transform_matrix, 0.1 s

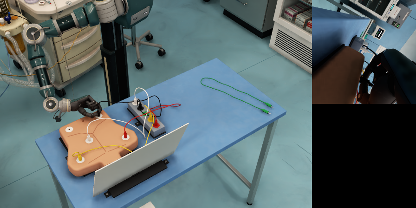R 261 -443 78, 95 20 -22, -21 98 -2, 0, tips 17 37 106, 18 58 109, 7 45 63, -10 43 56, -23 42 51. Base. Camera 1288 -1212 1340, -48 54 -69, 76 66 -1
matrix: -0.212 -0.215 0.953 0.261 -0.069 0.976 0.205 -0.443 -0.975 -0.022 -0.222 0.078; gripper: 0.000; thumb: 0.017 0.037 0.106; index: 0.018 0.058 0.109; middle: 0.007 0.045 0.063; ring: -0.010 0.043 0.056; little: -0.023 0.042 0.051
base: 0.000 0.000 0.000

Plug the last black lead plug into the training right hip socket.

matrix: -0.219 -0.212 0.953 0.258 -0.071 0.977 0.201 -0.447 -0.973 -0.024 -0.229 0.071; thumb: 0.022 0.059 0.091; index: 0.024 0.035 0.091; ring: -0.011 0.043 0.055; little: -0.022 0.042 0.050
